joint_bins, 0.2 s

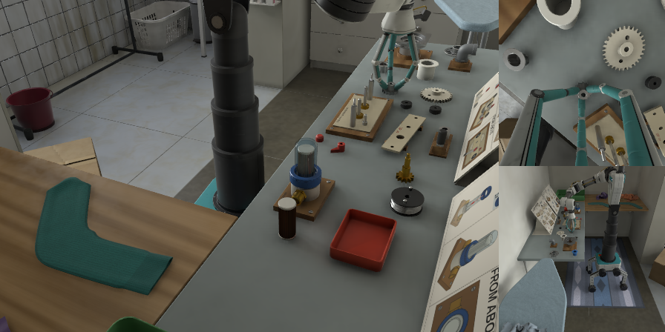R joints 67 16 -88 90 -113 86 -30, 430 73 843, 0 0 -100, 26 -96 0, 16, tips 0 -12 199, 15 8 199, -13 7 199. Torso joints 433. Base. Camera 543 -1124 1377, -34 76 -56, 92 38 -5

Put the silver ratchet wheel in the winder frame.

132 128 131 132 132 133 130 2 128 128 128 128 127 128 129 128 127 128 128 128 128
